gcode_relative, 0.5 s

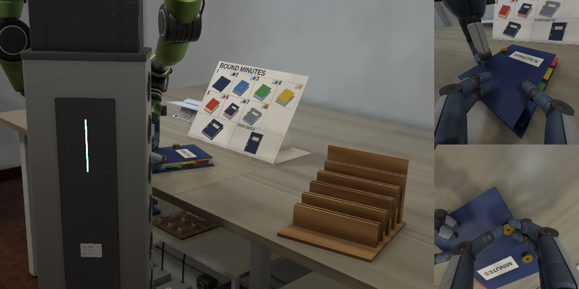R 444 -72 40, 4 0 -100, 100 0 4, 8, tips 0 -13 142, 12 11 144, -12 14 145. L 341 -84 42, 84 -40 -37, -48 -87 -15, 50, tips 0 34 146, 12 -33 147, -12 -33 147. Base. Camera -1341 -254 565, 96 -1 -28, -1 -100 2

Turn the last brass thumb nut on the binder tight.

T1 G91 G1 X-0.1 Y0.9 Z-0.5 A-0.1 B0.0 C-19.5 S0.0
T1 M100 (middle) 0.0 -1.1 -0.9
T2 G91 G1 X0.0 Y0.0 Z0.0 A0.0 B0.0 C0.0 S53.2
